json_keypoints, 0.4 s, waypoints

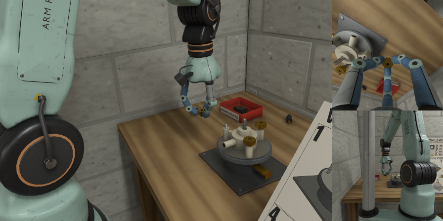R 317 209 127, 0 1 -100, -18 98 1, 19, tips 0 -17 146, 15 9 146, -16 9 146. Base. Camera 119 -375 421, 16 89 -42, 97 -21 -9
{"arm": {"points": [317.7, 208.6, 247.2, 320.8, 190.0, 127.1, 313.9, 228.4, 127.3], "thumb": [0.0, -16.9, 145.9], "index": [15.1, 8.8, 145.5], "middle": [-15.6, 9.1, 145.8]}, "base": [0.0, 0.0, 0.000]}

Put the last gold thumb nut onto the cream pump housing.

{"arm": {"points": [341.4, 183.4, 268.9, 351.7, 176.9, 148.9, 330.8, 189.1, 148.9], "thumb": [0.0, 2.4, 135.7], "index": [-8.7, -4.7, 129.6], "middle": [8.5, -5.3, 129.8]}, "base": [-0.2, -0.1, 0.000]}
